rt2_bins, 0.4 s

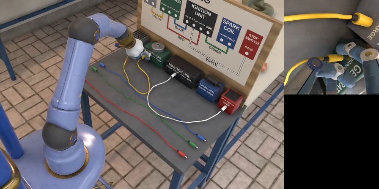R 649 172 24, 55 -8 -83, 82 -12 55, 25, tips 0 28 102, 15 8 145, -14 8 144. Base. Camera -163 -535 910, 52 44 -73, 69 -72 5

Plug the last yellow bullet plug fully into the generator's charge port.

0 120 128 129 128 128 139 204 128 127 126 128 128 128 126 129 130 128 128 128
